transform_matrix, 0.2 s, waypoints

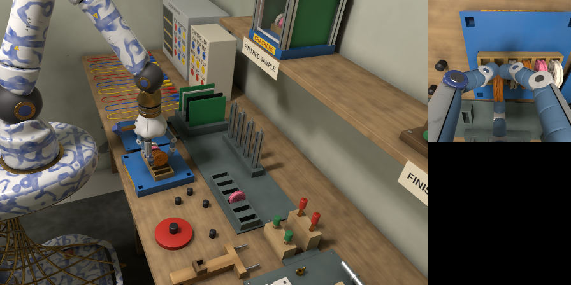R 368 -94 85, 0 0 -100, 45 89 0, 31, tips 0 -9 147, 6 3 146, -48 27 148. Base. Camera 168 -888 737, 36 72 -59, 91 -40 7
matrix: -0.895 0.446 -0.003 0.368 0.446 0.895 -0.002 -0.094 0.001 -0.003 -1.000 0.085; gripper: 0.031; thumb: 0.000 -0.009 0.147; index: 0.006 0.003 0.146; middle: -0.048 0.027 0.148
base: 0.000 0.000 0.000

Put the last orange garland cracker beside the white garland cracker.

matrix: -0.895 0.446 0.001 0.367 0.446 0.895 -0.007 -0.094 -0.004 -0.006 -1.000 0.084; gripper: 0.016; thumb: 0.000 -0.008 0.146; index: 0.002 0.002 0.144; middle: -0.043 0.025 0.148
